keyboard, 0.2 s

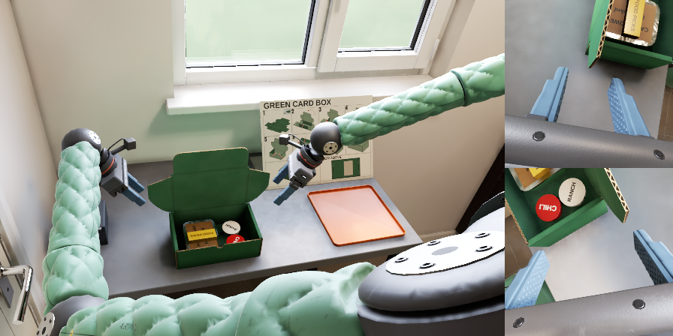R 142 766 879, -51 86 -5, 3 8 100, 91. L -238 767 822, 56 82 14, 27 -2 -96, 44. Base. Camera 926, 5 62 78, 100 -9 0

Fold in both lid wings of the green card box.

R> d8 f1 w22 i1 q8 j2
